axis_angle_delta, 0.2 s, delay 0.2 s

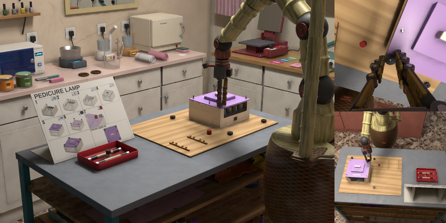R 569 -169 141, 1 0 -100, 29 -96 0, 25. Base. Camera -692 1731 844, 61 -73 -31, -77 -64 0

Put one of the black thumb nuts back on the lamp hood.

position: -0.1 0.0 -0.1; rotation: 0.03 0.03 -1.00 1.6; gripper: 3.5
base: 0.0 0.0 0.0
